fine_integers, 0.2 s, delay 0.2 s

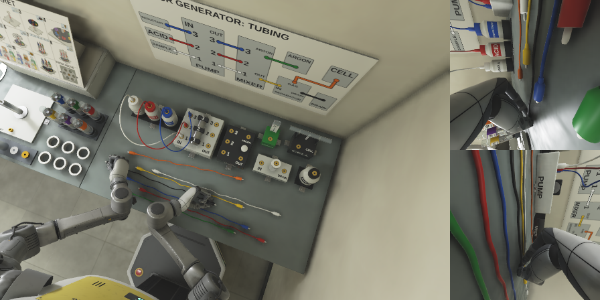R 413 -78 13, 4 -82 -57, 100 4 1, 0, tips 17 39 134, 18 61 137, 7 47 77, -11 44 68. L 416 379 13, 2 82 -57, -100 3 0, 0, tips 16 -38 135, 17 -61 136, 7 -47 78, -11 -43 69. Base. Camera 372 -164 1231, 22 8 -97, 35 -94 0
41336,-7811,1305,16053,16589,-8323,0,1661,3900,13449,1761,6081,13658,674,4706,7665,-1071,4365,6834,41622,37874,1261,-16175,16601,8379,0,1641,-3805,13495,1718,-6067,13601,705,-4731,7776,-1064,-4302,6928,0,0,0

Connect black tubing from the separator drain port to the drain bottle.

41274,-7773,1996,16063,16644,-8371,0,1955,6369,12458,2213,3333,12386,676,4714,7161,-1070,4468,6329,41577,37810,1923,-16205,16642,8362,0,1949,-6537,12467,2217,-3467,12401,705,-4730,7377,-1063,-4304,6466,5,20,4
